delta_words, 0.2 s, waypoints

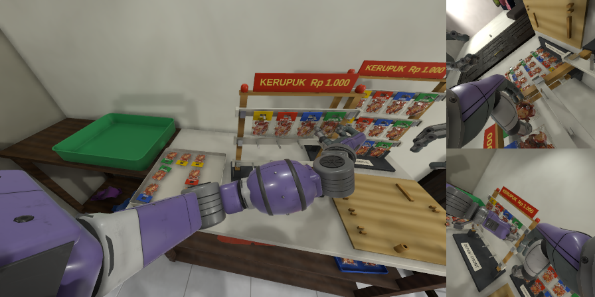R 462 228 245, -20 91 37, -44 -42 79, 30, tips 15 24 124, 21 69 125, 3 69 125, -12 70 121. L 334 257 395, 0 0 100, -100 0 0, 55, tips 15 -12 124, 24 -82 125, 7 -82 125, -10 -41 61. Base. Head 29 40. Camera 1271, 0 64 76, 100 0 0

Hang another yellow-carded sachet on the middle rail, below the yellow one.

R right 0t500499500i500501500m500500500r499500501 L near 1 open 1t500500500i500500500m500500500r500501503 B500500500 E500500
